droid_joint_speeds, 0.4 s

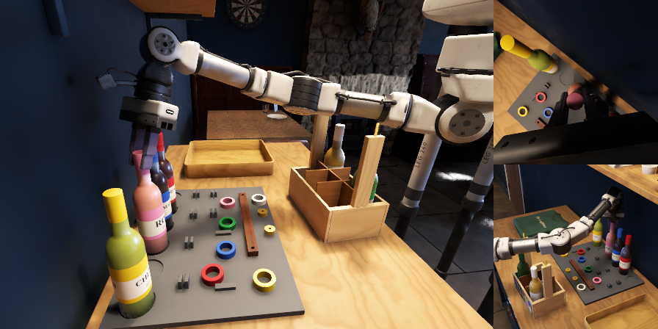R joints 32 93 -69 53 89 -89 -27, 954 -13 229, 24 27 -93, 75 -66 0, 25. Torso joints 683. Base. Camera 830 476 427, -17 -90 -40, -98 18 2

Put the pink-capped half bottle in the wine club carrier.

[-0.04, 0.09, 0.06, 0.21, 0.14, -0.21, -0.12, 1.00, 0.003, 0.000, 0.000, 0.000]
